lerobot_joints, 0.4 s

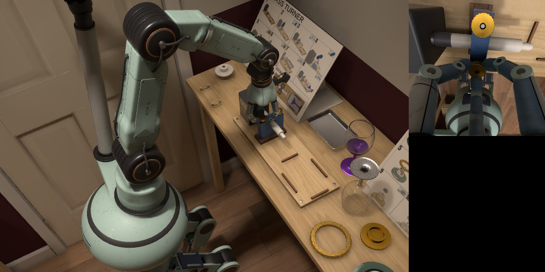R joints -4 3 118 -1 49 119, 368 29 124, -1 1 -100, -42 -91 0, 19, tips 0 -17 146, 15 9 146, -15 8 146. Torso joints 178. Base. Camera -72 -762 1101, 19 63 -75, 90 -42 -13
{"j1.pos": -4.2, "j2.pos": 3.1, "j3.pos": 118.0, "j4.pos": -0.6, "j5.pos": 48.7, "j6.pos": 119.1, "grip.pos": 13, "thumb_x.pos": 0.0, "thumb_y.pos": -17.1, "thumb_z.pos": 146.4, "index_x.pos": 15.4, "index_y.pos": 9.3, "index_z.pos": 146.4, "middle_x.pos": -15.5, "middle_y.pos": 8.0, "middle_z.pos": 146.2, "t1.pos": 177.8, "forward.pos": 0.0, "left.pos": 0.0, "turn_left.pos": 0.0}

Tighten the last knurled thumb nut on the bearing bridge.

{"j1.pos": -4.0, "j2.pos": 2.8, "j3.pos": 118.4, "j4.pos": -0.1, "j5.pos": 48.0, "j6.pos": 164.3, "grip.pos": 3, "thumb_x.pos": 0.0, "thumb_y.pos": -7.3, "thumb_z.pos": 142.1, "index_x.pos": 3.0, "index_y.pos": 1.4, "index_z.pos": 140.1, "middle_x.pos": -2.7, "middle_y.pos": 1.5, "middle_z.pos": 140.0, "t1.pos": 177.8, "forward.pos": 0.0, "left.pos": 0.0, "turn_left.pos": 0.0}
